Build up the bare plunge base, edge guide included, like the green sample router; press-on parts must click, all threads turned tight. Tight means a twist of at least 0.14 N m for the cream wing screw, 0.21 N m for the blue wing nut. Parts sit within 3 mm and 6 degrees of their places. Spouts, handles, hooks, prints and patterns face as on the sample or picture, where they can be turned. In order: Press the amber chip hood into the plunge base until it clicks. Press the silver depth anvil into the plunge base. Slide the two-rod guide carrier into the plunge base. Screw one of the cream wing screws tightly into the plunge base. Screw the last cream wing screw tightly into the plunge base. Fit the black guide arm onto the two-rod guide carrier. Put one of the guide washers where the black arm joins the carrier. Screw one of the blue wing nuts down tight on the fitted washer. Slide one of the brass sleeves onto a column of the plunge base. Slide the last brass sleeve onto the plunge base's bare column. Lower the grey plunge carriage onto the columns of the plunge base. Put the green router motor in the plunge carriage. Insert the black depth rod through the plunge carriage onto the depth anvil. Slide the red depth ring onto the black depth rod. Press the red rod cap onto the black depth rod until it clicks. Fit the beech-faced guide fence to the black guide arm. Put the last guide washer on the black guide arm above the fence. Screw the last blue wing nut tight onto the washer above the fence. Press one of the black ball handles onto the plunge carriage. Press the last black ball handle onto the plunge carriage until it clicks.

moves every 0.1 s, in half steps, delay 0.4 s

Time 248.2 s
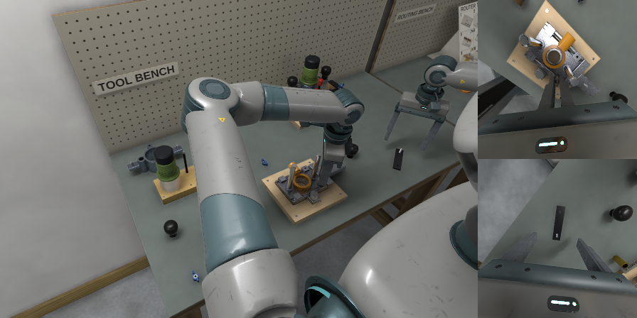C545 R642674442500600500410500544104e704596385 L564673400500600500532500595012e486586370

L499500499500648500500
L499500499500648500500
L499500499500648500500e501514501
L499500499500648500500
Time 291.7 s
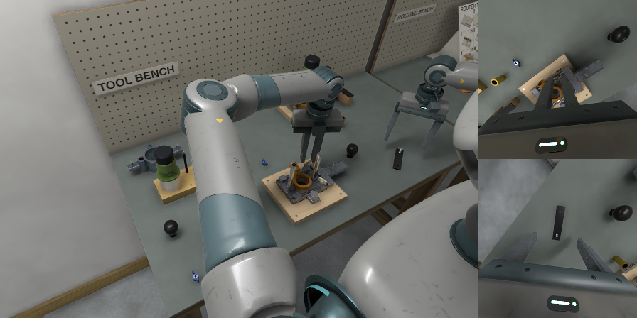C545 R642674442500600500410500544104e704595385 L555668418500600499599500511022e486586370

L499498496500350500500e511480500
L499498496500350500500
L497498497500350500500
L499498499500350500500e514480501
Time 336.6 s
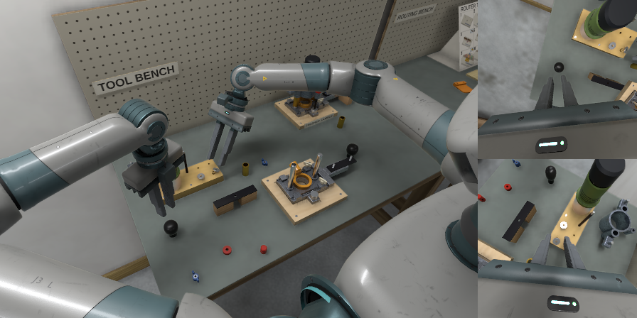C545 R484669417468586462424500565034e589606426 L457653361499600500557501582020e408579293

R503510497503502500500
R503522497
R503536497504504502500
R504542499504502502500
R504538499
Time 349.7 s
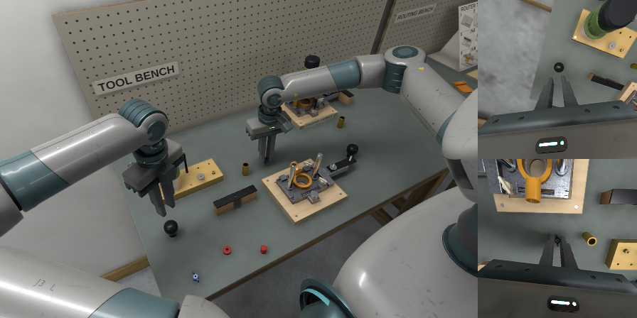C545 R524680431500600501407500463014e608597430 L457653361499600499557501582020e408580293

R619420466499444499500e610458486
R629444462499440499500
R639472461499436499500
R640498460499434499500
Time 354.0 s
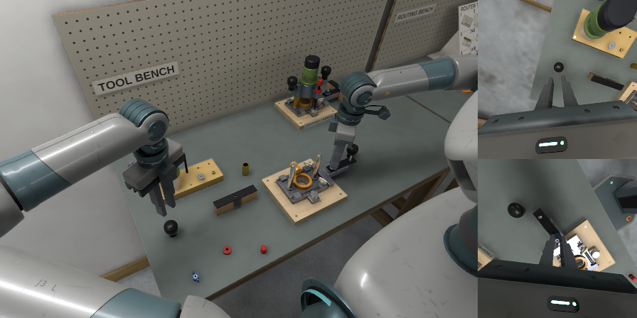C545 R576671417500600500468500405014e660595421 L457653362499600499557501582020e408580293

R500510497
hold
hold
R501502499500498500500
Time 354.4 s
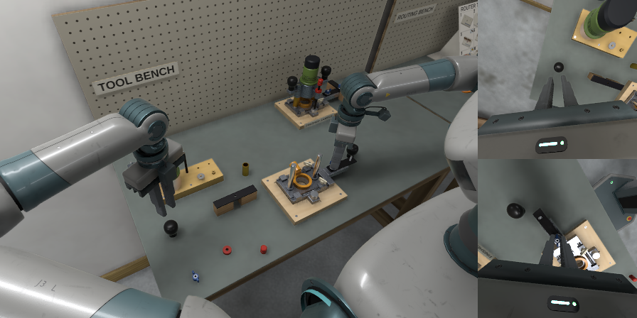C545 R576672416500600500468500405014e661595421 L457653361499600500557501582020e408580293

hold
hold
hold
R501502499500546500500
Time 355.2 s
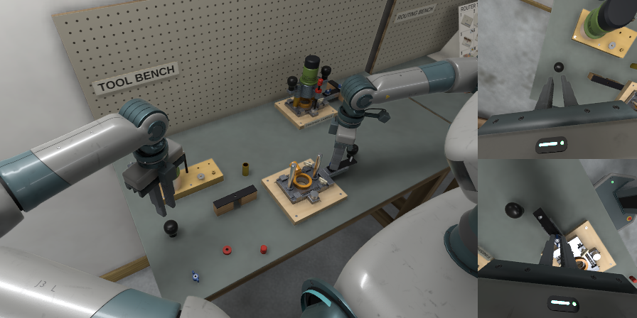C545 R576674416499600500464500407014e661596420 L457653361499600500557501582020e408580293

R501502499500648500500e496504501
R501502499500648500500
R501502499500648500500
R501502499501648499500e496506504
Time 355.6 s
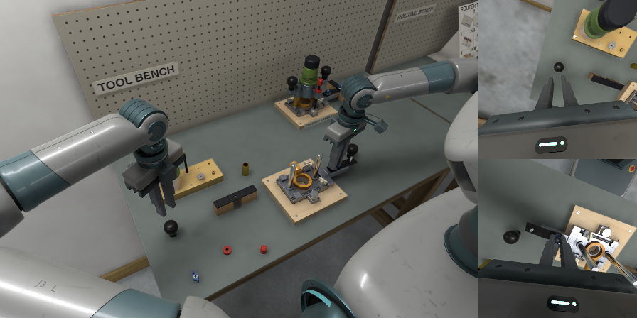C545 R576674416499600500410499456014e661597420 L457653361499600500557501582020e408580293

R501502499501648499500
R501502499501648499500e496502504
R501502499500648500500
R501502499500648500500
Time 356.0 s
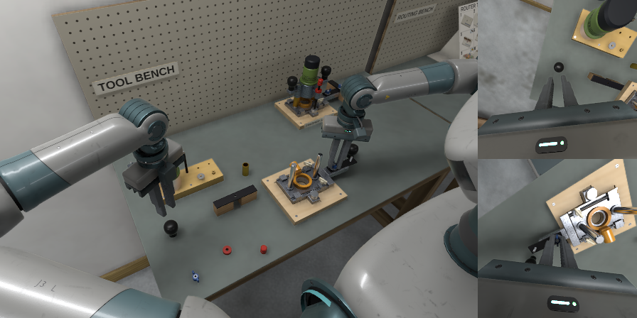C545 R576674416499600500403499526014e661597420 L457653361499600500557501582020e408580293

R501502499500648500500e499504501
R501502499501648499500
R501502499501648499500
R501502499501648499500
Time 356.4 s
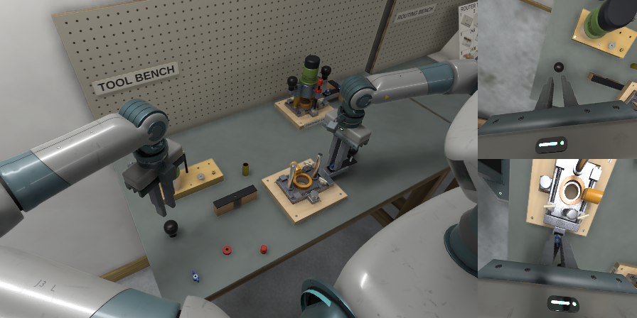C545 R576674416500600500463500593014e661598420 L457653361499600500557501582020e408580293

R501502499500648500500e499502501
R501502499501646499500
R501502499501646499500
R501502499501648499500
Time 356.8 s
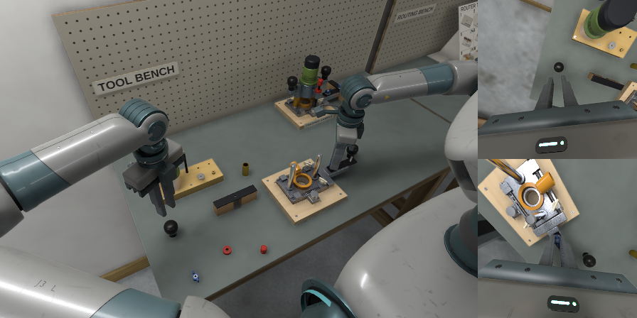C545 R576674416500600500543500590014e661599420 L457653361499600500557501582020e408580293

R501502499500648500500e496506501
R501502499500648500500
R501502499500648500500
R501502499501648499500
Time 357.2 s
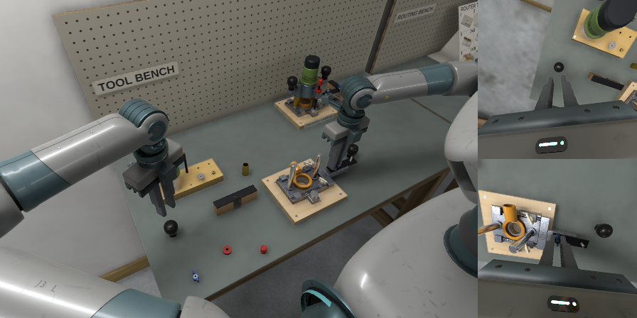C545 R576674416499600500595501530014e661599420 L457653361499600500557501582020e408580293

R501502499500648500500e496506501
R501502499500646500500
R501502499500614500500
R501502499500570500500
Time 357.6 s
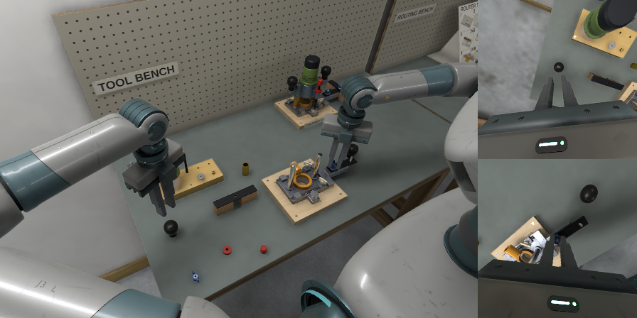C545 R576674416499600500591501459014e662600420 L457653361499600500557501582020e408580293

hold
hold
hold
hold
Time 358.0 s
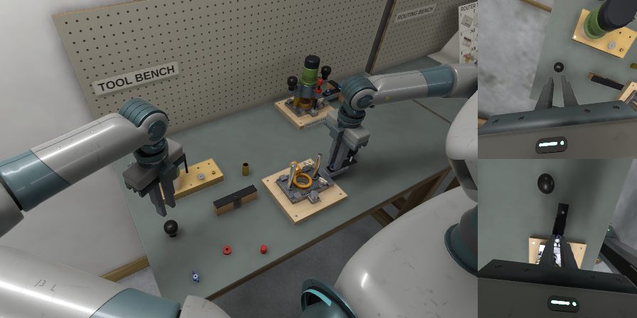C545 R576674416499600500537500407014e662601420 L457653361499600500557501582020e408580293

R501498499500500500500
hold
hold
hold
R501500499501490499524
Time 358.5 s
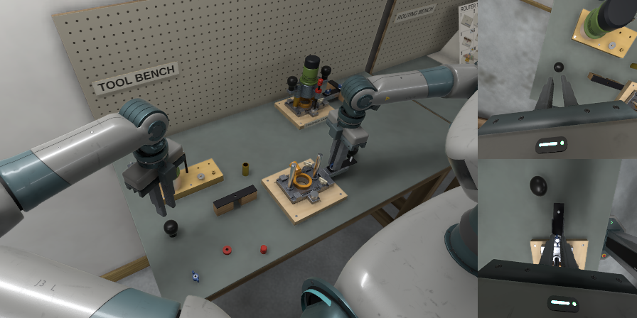C545 R576674416499600500533500406014e662601420 L457653361499600499557501582020e408580293

R500500497500472497500
R500500497500432497500
R500500497500394497500
R500498497500366500500e491494503
R501498499500354500500
R501498499500350500500
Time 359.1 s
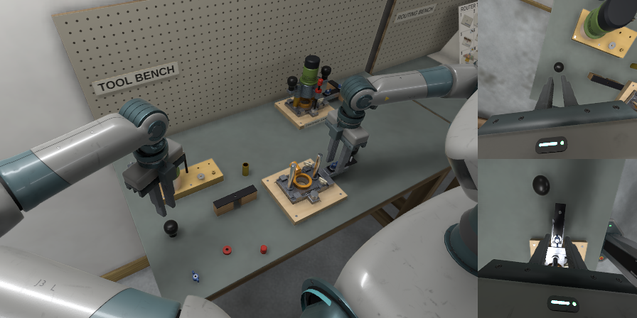C545 R576674416500600500546500411038e661601420 L457653361499600500557501582020e408580293

R501498499500350500500e493494501
R500500497499350499500
R500498497499350499500
R500498497497348500500
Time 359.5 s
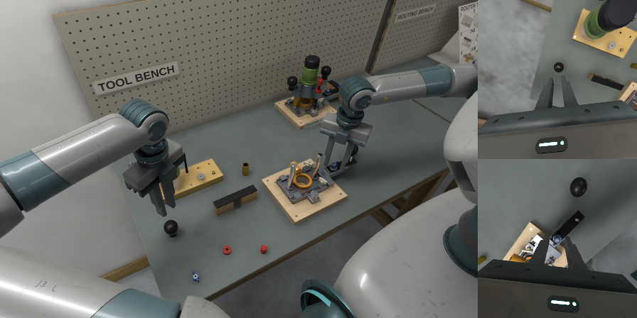C545 R576674416501600500591500459038e661601421 L457653361499600499557501582020e408580293

R501498499499348501500e497492500
R501498499499348501500
R501498499500350500500
R501498499500350500500
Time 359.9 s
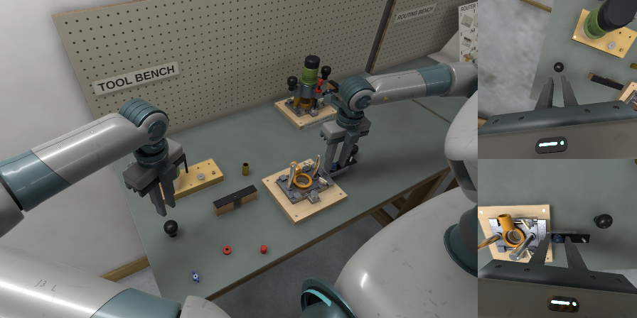C545 R576674416501600500586499551038e660600421 L457653362499600499557501582020e408580293

R500498497500348500500e499496501
R499498499499348499500
R500498500499348499500
R501500499499348499500
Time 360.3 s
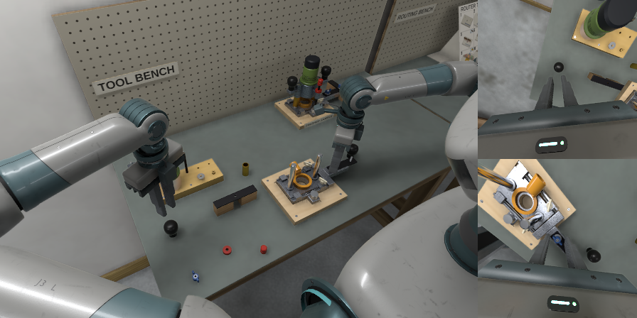C545 R576674416501600500519499598038e661599421 L457653361499600500557501582020e408580293

R501500499499350499500e500494503
R501498499499350501500
R500498497499350501500
R500498497500348500500
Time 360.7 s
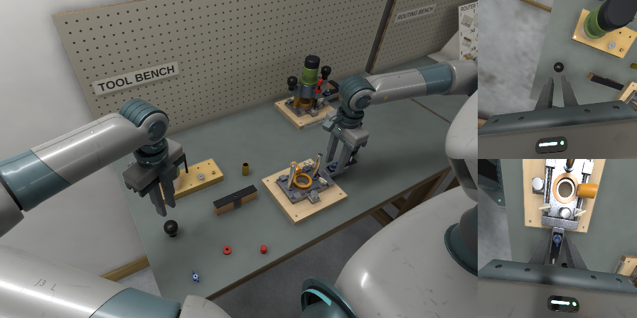C545 R576674416501600500447500585038e660598421 L457653361499600500557501582020e408580293

R500498497499348499500e496496504
R500498497499348499500
R501498499499348499500e496492504
R501498499500348500500
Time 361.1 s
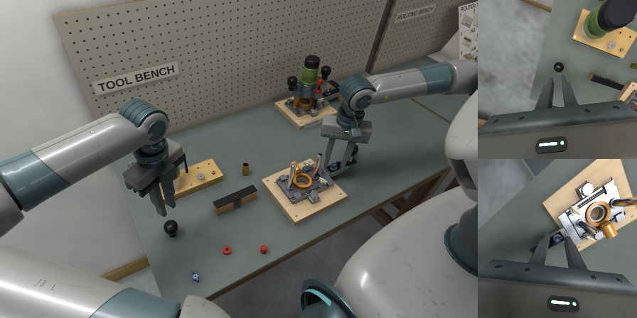C545 R576674416500600500401500516038e661598420 L457653361499600499557501582020e408580293

R501498499500350500500
R501498499500350500500e496494501 Le501502504
R501498499500382500500
R499498499500428500500
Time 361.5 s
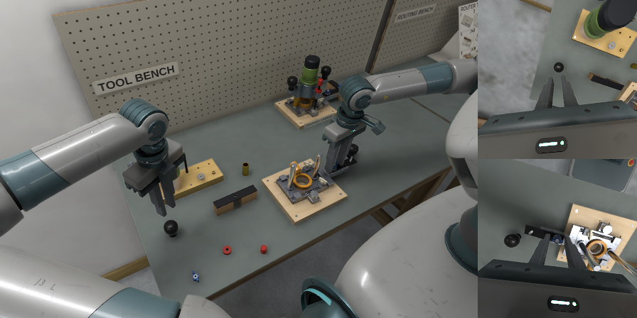C545 R576674416501600500431500428038e660597421 L457653362499600500557501582020e408579293

hold
hold
hold
hold
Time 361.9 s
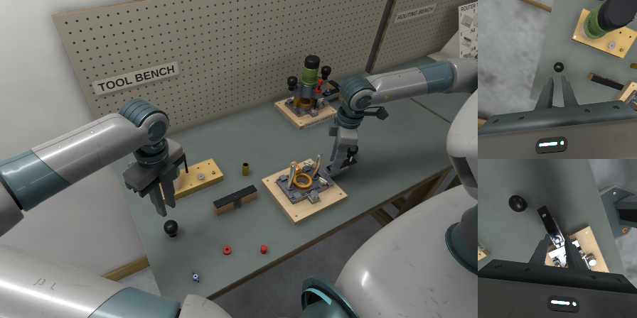C545 R576674416500600500493500400038e660596421 L457653361499600499557501582020e408580293

R501498499500510500462
R501498499500526500500
R501498499500564500500
R501498499500602500500
R500498497501630499500e496504504
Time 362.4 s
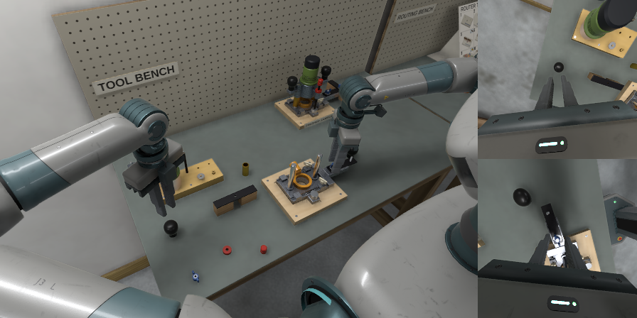C545 R576674416500600500497500400038e660596421 L457653362499600500557501582020e408579293

R500498497503642500500
R500498497503646500500e496500504
R500500497503648500500
R501500499503648500500
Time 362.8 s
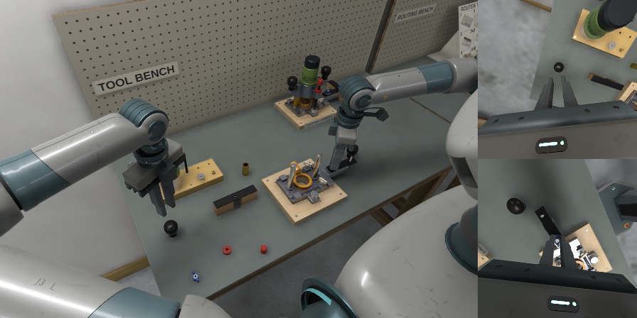C545 R576674416500600500460500408014e660597421 L457653361499600500557501582020e408579293

R501500499503648500500e497502503
R501500499503648500500
R501500499501648499500
R501500499501648499500
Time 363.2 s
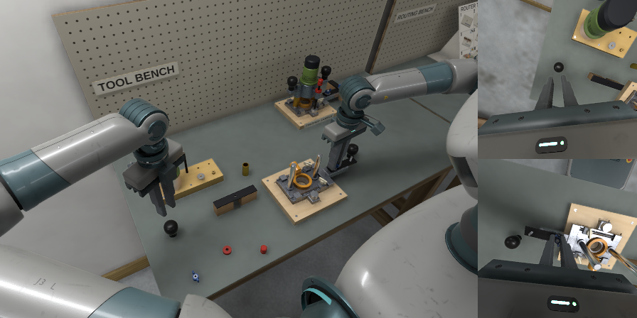C545 R576674416501600500410500457014e660597421 L457653362499600499557501582020e408580293

R501500499501648499500e494502503
R501500499503648497500
R501500499503648497500
R501500499503648497500
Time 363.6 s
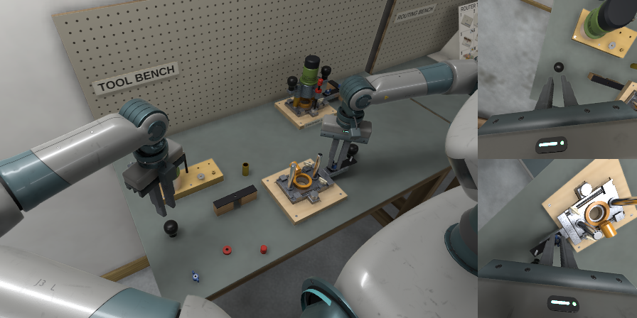C545 R576674416500600500407500538014e661598421 L457653361499600499557501582020e408580293

R503500497501648499500e491504503
R503500497501648499500
R502500496501648499500
R502500496500648497500e493504504
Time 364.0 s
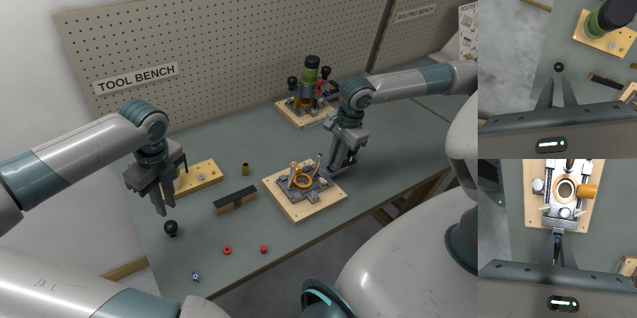C545 R576674416500600500466500594014e661599420 L457653361499600500557501582020e408580293

R502500496500648497500
R502500496500648497500
R502500496500646497500e496504504
R502500496499646499500
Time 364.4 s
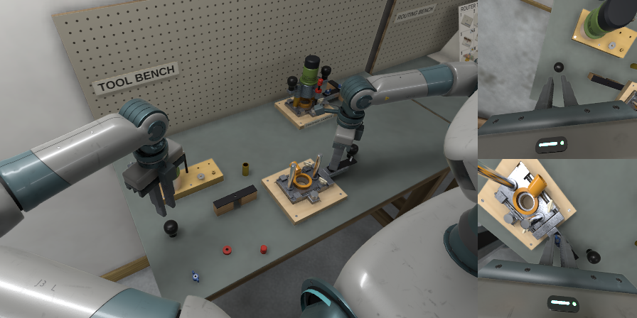C545 R576674416499600500547500588014e661599420 L457653361499600499557501582020e408580293

R500500494500648500500
R499500496500648500500e494506503
R499500496499648499500
R499500496499648499500
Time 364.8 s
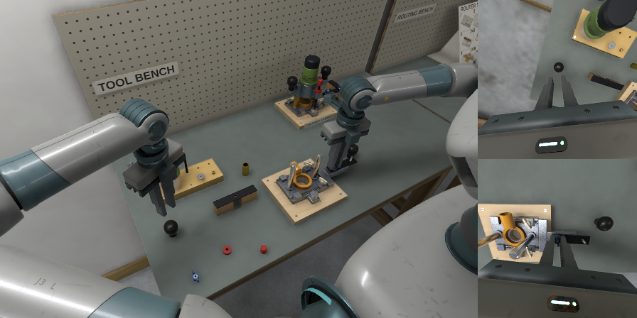C545 R576674416500600501599500515014e661600420 L457653362499600499557501582020e408580293

R499498496500640500500e494504503
R500498497500602500500
hold
R500498497
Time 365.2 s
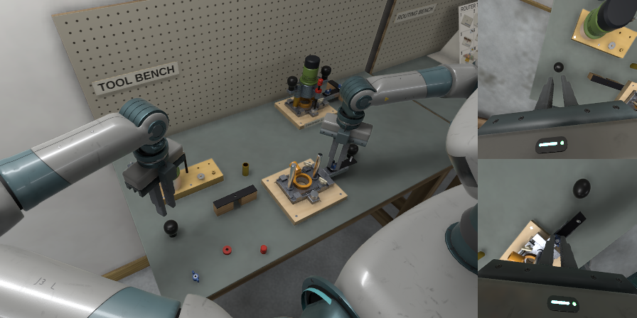C545 R576674416500600501584500445014e661601420 L457653362499600500557501582020e408579293

hold
R500498497500502500500
hold
hold
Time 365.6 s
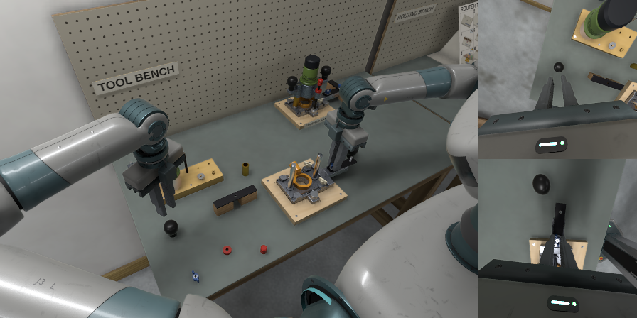C545 R576674416500600500536500407014e661601420 L457653362499600499557501582020e408579293

R500498497500488500525
R500496497500472500500
R500496497500432500500
R500496497500394500500e494492503
R501498499500366500500
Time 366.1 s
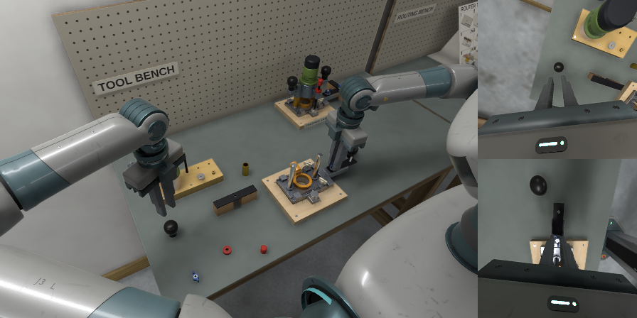C545 R576674416500600500533500406014e661601420 L457653362499600499557501582020e408579293

R501498499500354500500
R500496500500350500500
R500498497500350500500e499494501
R500498497500348500500
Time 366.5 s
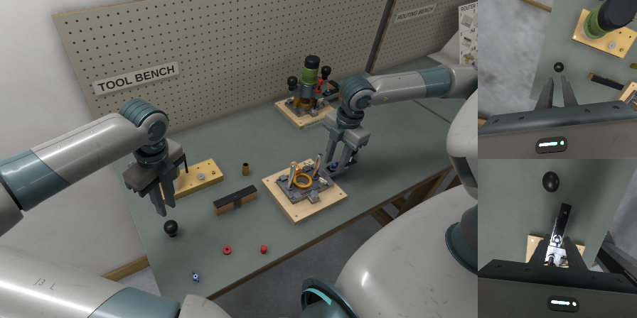C545 R576674416500600500567500426039e661601420 L457653361499600499557501582020e408580293

R500498497500348500500
R501500499499348499500
R501500499499350499500e497494503
R501498499500350500500
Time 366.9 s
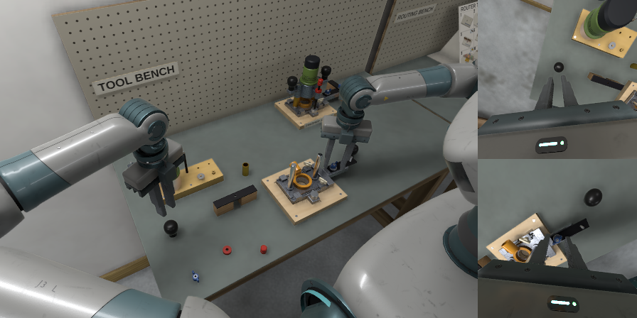C545 R576674416500600500600500501039e661600420 L457653362499600499557501582020e408580293

R501498499500348500500
R501498499500348500500
R501498499500348500500e496496501
R499498499499348501500
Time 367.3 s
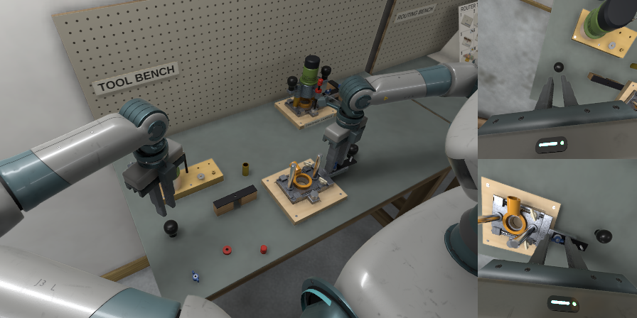C545 R576674416501600500573500569039e660600421 L457653361499600500557501582020e408580293

R499498499499348501500
R500498497499350499500e497496503
R501498499500350500500
R501498499500348500500e494492503
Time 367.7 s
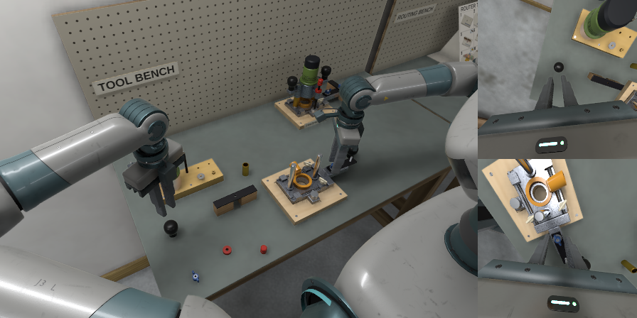C545 R576674416500600500486500599039e660599421 L457653361499600499557501582020e408580293

R501498499500348500500
R500498497500348500500
R500498497500348500500e496496504
R500498497499348499500
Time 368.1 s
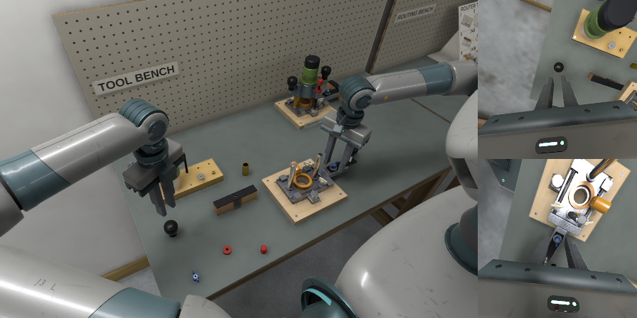C545 R576674416500600500422500563039e660598421 L457653362499600500557501582020e408579293

R501498499499348499500
R501498499500350500500e494496503
R501498499500350500500
R501498499500350500500
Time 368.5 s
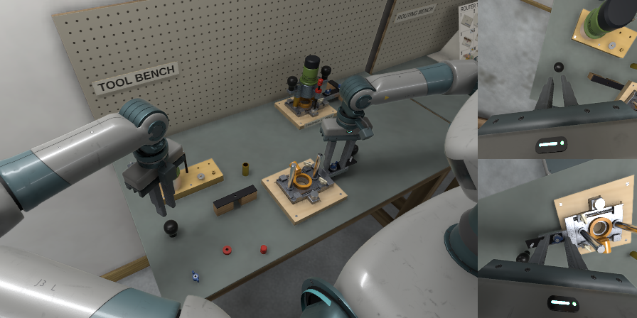C545 R576674416500600500402500483039e660598421 L457653361499600499557501582020e408580293

R501498499500382500500
R500498497500428500500
hold
hold
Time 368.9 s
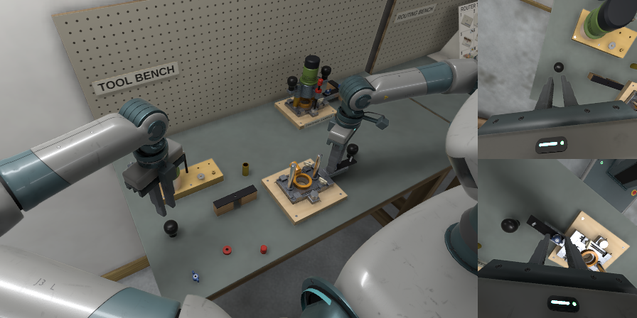C545 R576674416500600500448500415039e660597421 L457653362499600500557501582020e408579293

hold
hold
R501500499500510500461e496494501 Le501502504
R501500499500526500500
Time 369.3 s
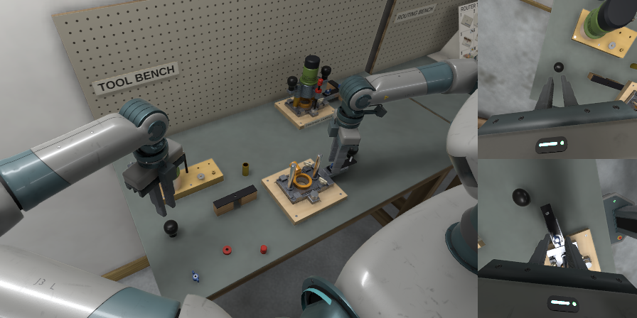C545 R576674416500600500497500400039e660597421 L457653362499600500557501582020e408579293

R500498500500564500500
R500498497500602500500
R499498499500630500500e497506503
R499498499503642500500
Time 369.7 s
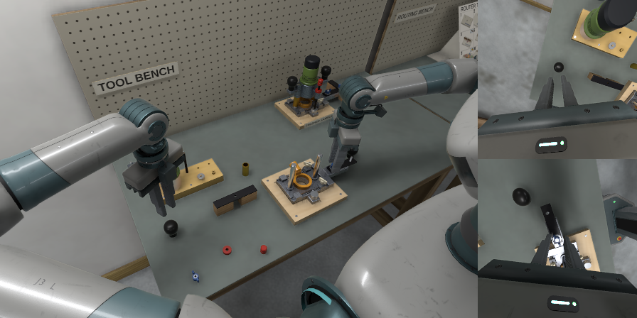C545 R576674416501600500493500400014e660596421 L457653362499600499557501582020e408579293

R499498499503646500500
R501498499501648499500e497502503
R501498499503648500500
R501498499503648500500
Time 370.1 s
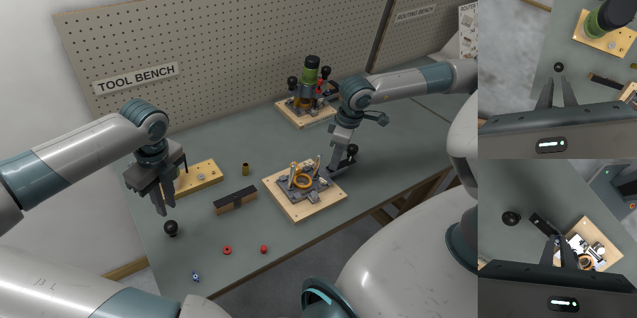C545 R576674416500600500436500424014e660597421 L457653361499600499557501582020e408580293

R501498499503648500500e499502501
R501498499501648499500
R501498499501648499500
R501498499501648499500e494500503
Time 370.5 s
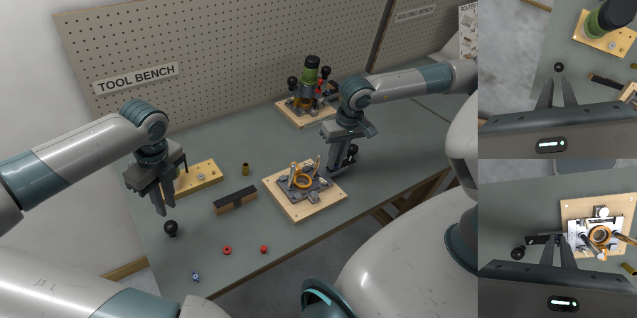C545 R576674416500600500400500496014e660598421 L457653361499600499557501582020e408580293

R501498499501648499500
R501498499501648499500
R501498499501648499500
R502498496501648499500e494504503
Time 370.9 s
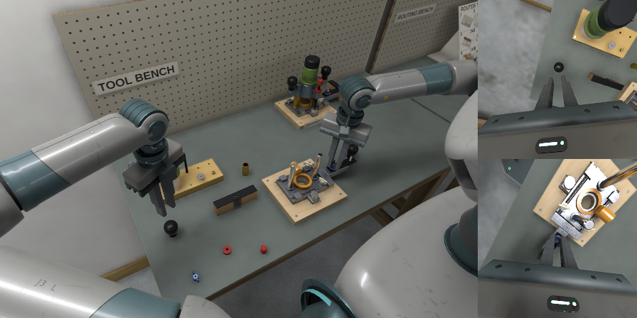C545 R576674416500600500423500564014e661598421 L457653361499600499557501582020e408580293

R502498496500648497500
R502498496500648497500
R502498496500648497500e493506504
R500498494499648499500
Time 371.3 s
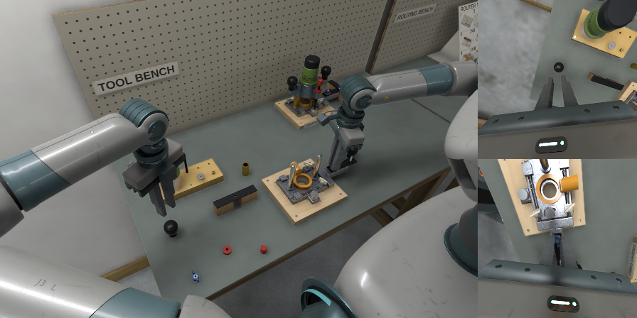C545 R576674416499600500506500600014e661599420 L457653362499600499557501582020e408580293

R500498494499648499500e490502504
R500498494499648499500
R499498493499648499500
R500498494499648499500e494504503
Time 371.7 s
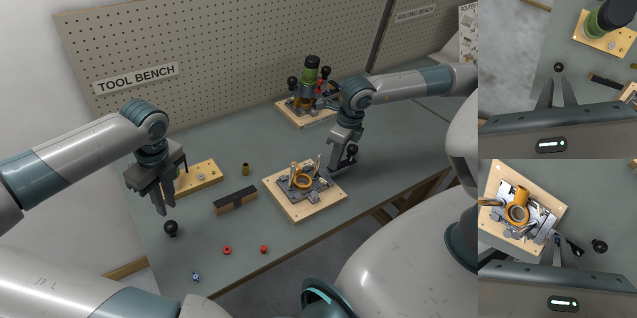C545 R576674417500600501578500563014e661600420 L457653362499600499557501582020e408580293

R500498494499648499500
R500498494500648500500
R500498494500648500500e494502503
R499498496500642500500
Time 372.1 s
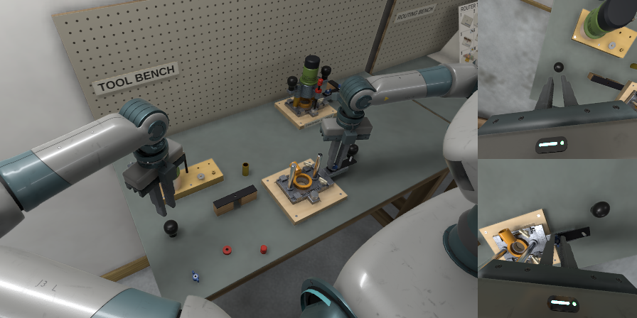C545 R576674417500600501600500495014e661601420 L457653362499600499557501582020e408580293

R497498494499602501500
R497498494500558500500
hold
hold
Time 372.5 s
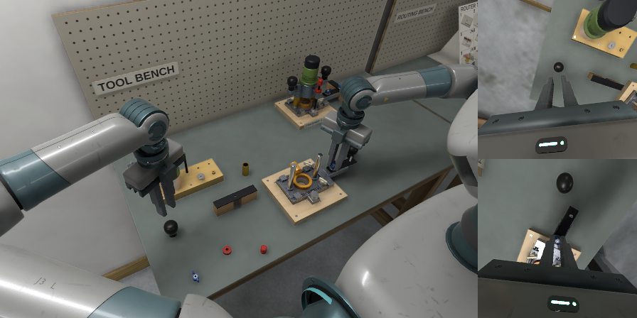C545 R576674416500600501563500423014e661601420 L457653362499600499557501582020e408579293

hold
hold
R496498496499486501525
R496498496497470503500
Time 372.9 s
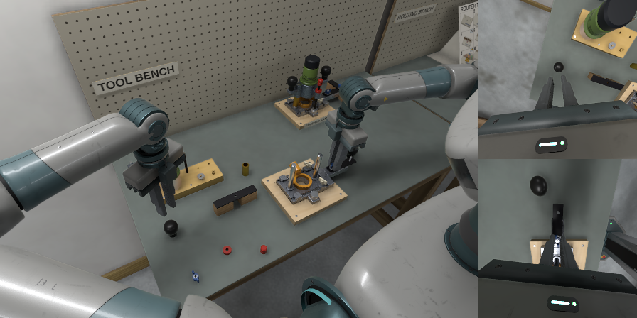C545 R576674416501600501533500406014e660601420 L457653362499600499557501582020e408580293

R497498497499432501500
R500498497499396501500e496496501
R500498497500368500500
R501498499501358501500
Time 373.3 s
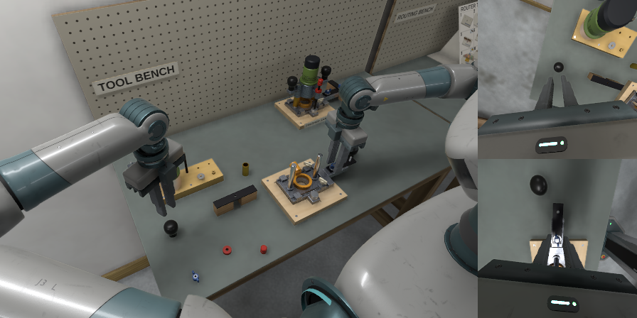C545 R576674416500600500538500408039e660602421 L457653361499600500557501582020e408580293

R499498499501354501500e499494501
R501498499500352503500
R501498499500352500500
R501498499500352500500
